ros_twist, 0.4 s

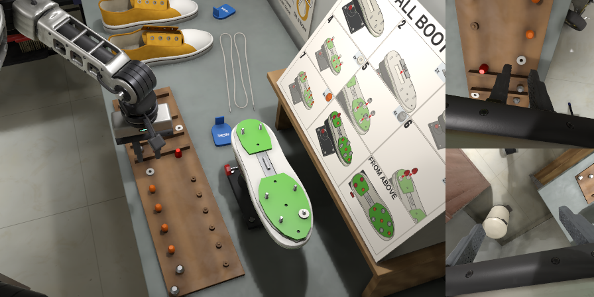R 321 -98 355, 0 0 -100, 0 100 0, 110. L 269 408 82, 0 0 -100, -95 -32 0, 26. Base. Camera 474 -176 873, -5 61 -79, 100 9 0

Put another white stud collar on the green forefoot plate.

right_twist: {linear: {x: 0.000, y: 0.000, z: 0.000}, angular: {x: 0.00, y: 0.00, z: 0.00}}
right_gripper: {position: 0.110}
left_twist: {linear: {x: -0.012, y: 0.006, z: -0.057}, angular: {x: 0.00, y: 0.00, z: 0.00}}
left_gripper: {position: 0.026}
cmd_vel: {linear: {x: 0.000, y: 0.000}, angular: {z: 0.000}}
